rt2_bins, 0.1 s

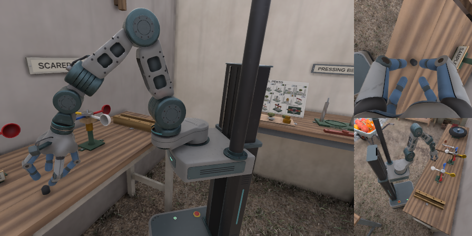R 581 126 72, 35 -1 -94, 45 -88 17, 50, tips 0 -34 157, 34 0 157, 0 35 157, -35 0 157. Base. Camera 311 680 444, -24 -91 -33, -97 24 4

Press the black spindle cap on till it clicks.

0 134 129 119 126 138 127 187 128 130 129 129 128 129 128 128 129 127 128 129 128 128 128
